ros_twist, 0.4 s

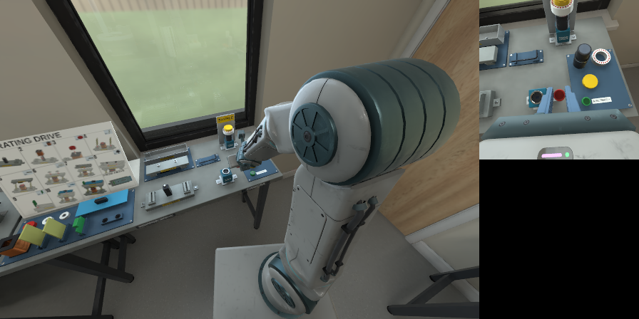R 483 121 905, 58 17 -80, 27 -96 -1, 22. Base. Camera 3 144 1430, 69 -4 -73, -7 -100 0

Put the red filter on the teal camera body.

twist: {linear: {x: -0.025, y: 0.101, z: -0.012}, angular: {x: 0.00, y: 0.00, z: 0.00}}
gripper: {position: 0.000}
cmd_vel: {linear: {x: 0.000, y: 0.000}, angular: {z: 0.000}}
